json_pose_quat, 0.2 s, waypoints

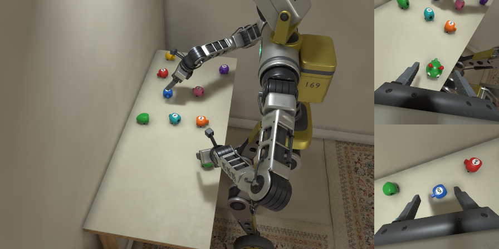R 474 -210 840, 57 -6 -82, -10 -99 0, 83. L 242 176 836, 27 -61 -74, -91 -41 0, 83. Base. Camera 180 1029 1898, 12 -68 -73, -98 -18 0
{"right": {"position": [0.474, -0.210, 0.840], "rotation": [0.015, 0.953, -0.049, 0.299], "gripper": 0.083}, "left": {"position": [0.242, 0.176, 0.836], "rotation": [0.195, 0.783, -0.509, 0.301], "gripper": 0.083}, "base": [0.000, 0.000, 0.000]}

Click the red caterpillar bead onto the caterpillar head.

{"right": {"position": [0.525, -0.306, 0.838], "rotation": [0.090, 0.907, -0.320, 0.258]}, "left": {"position": [0.243, 0.177, 0.836], "rotation": [0.193, 0.785, -0.507, 0.300]}, "base": [0.000, 0.000, -0.001]}
